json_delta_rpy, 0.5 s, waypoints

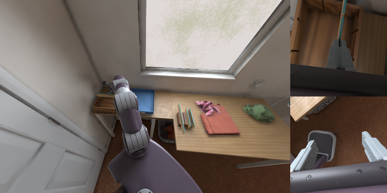R 244 -313 333, 36 14 -92, 30 -95 -2, 94. L 173 763 136, -39 44 -81, 75 67 1, 3. Base. Head 47 50. Camera -7 59 843, 44 47 -76, 73 -69 0

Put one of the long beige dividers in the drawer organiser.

{"right": {"position": {"x": 0.0, "y": -0.2, "z": -0.1}}, "left": {"position": {"x": -0.1, "y": -1.5, "z": -12.5}, "rotation": {"roll": -0.2, "pitch": 0.1, "yaw": 0.0}, "grip": 0.00}}
